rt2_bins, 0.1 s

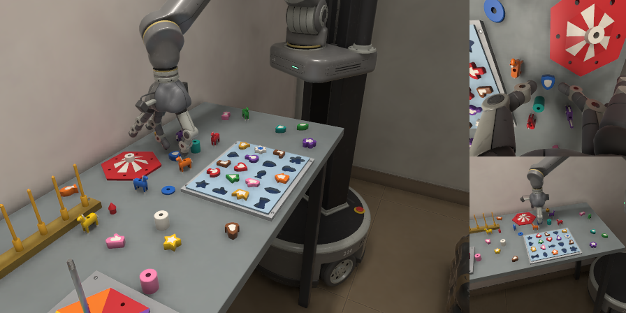R 651 219 844, 0 0 -100, 44 -90 0, 40, tips 0 -33 176, 30 125 157, 0 31 178, -30 124 158. Base. Camera 910 1042 1278, -41 -77 -49, -88 48 -2

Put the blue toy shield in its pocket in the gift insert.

0 128 128 124 128 128 128 203 128 130 128 128 128 128 128 126 128 128 128 128 128 128 128
